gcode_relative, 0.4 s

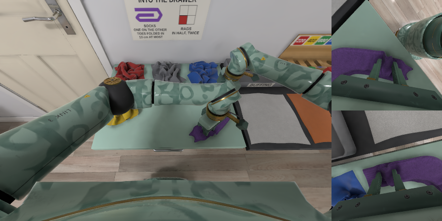R 542 -271 777, 0 -1 -100, -100 -1 0, 30. L 356 -180 777, -12 -9 -99, -60 80 0, 29. Base. Head 0 60. Camera 167 0 1271, 50 0 -87, 0 -100 0

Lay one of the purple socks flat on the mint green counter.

T1 G91 G1 X5.7 Y0.1 Z-0.1 A0.1 B0.3 C0.0 S41.5
T2 G91 G1 X-3.8 Y4.3 Z0.5 A0.0 B-0.3 C-0.1 S42.4
